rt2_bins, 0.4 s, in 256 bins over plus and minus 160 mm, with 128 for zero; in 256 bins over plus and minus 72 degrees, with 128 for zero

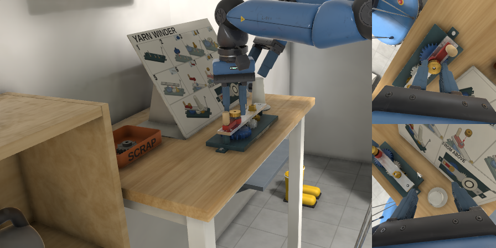R 501 -128 122, 33 45 -83, 81 -59 1, 74. L 455 118 78, 1 -1 -100, 88 47 0, 27. Base. Camera 79 903 357, 52 -79 -33, -85 -53 -8

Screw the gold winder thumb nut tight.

0 128 128 128 128 128 128 53 128 127 128 128 129 36 255 128 128 128
